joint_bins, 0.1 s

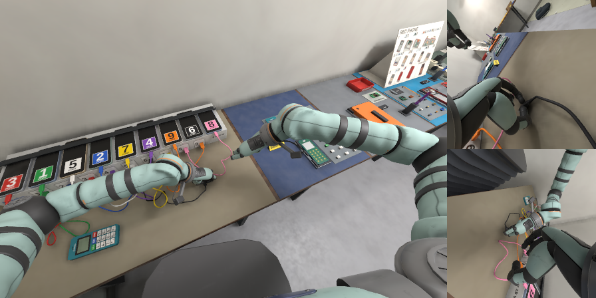R joints 55 68 -54 122 103 -56 -39, 428 -126 890, 37 10 -92, -26 97 0, 18, tips 14 18 90, 14 60 92, 5 37 63. L joints 51 39 -66 110 63 -61 17, 405 7 764, 10 2 -99, -25 97 0, 2, tips 13 -28 89, 17 -48 92, 5 -38 53. Torso joints 219. Base. Head -9 46. Camera 150 -12 1332, 57 -10 -81, -15 -99 2

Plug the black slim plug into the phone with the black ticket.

128 128 128 128 128 128 128 56 128 128 128 128 128 128 128 128 128 129 129 128 131 128 127 128 0 128 128 128 128 128 128 128 128 128 128 128 128 128 128 128
